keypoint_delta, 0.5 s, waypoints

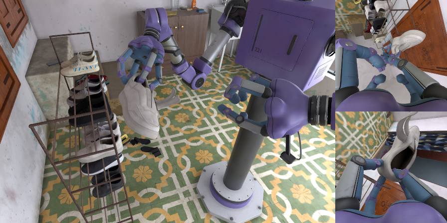R -98 361 574, -21 54 -81, -78 -60 -19, 63, tips 0 -41 178, -5 0 172, 0 42 177, -37 0 176. L 151 321 406, -76 39 52, -39 37 -84, 15, tips 0 0 178, 34 0 132, 0 -34 132, -34 0 132. Camera 1562, 1 64 77, 100 -1 0

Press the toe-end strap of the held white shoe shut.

R509496484503493498535504490t500523489i485498488m497469485r525500488 L500500500498501496502498504i500500500m500499501r500500500
